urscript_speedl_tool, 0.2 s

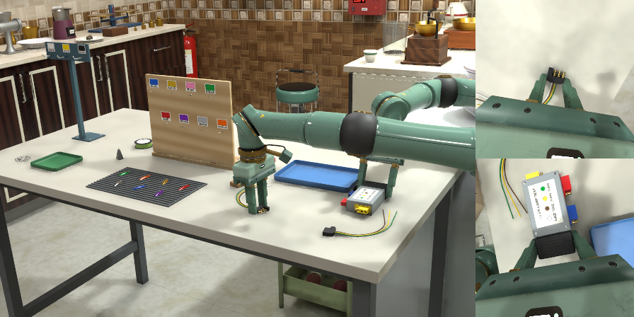R 315 587 1359, -24 89 -39, -85 0 53, 64. L 19 594 1308, 4 100 -3, -61 0 -79, 32. Camera 606, -2 34 94, 100 5 0

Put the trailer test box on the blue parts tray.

speedl(in_tool([-0.001, 0.000, 0.000, 0.00, 0.00, 0.00]), a=5) # right
rq_move(131) # right
speedl(in_tool([0.000, -0.001, 0.000, -0.01, -0.01, 0.01]), a=5) # left
rq_move(203) # left
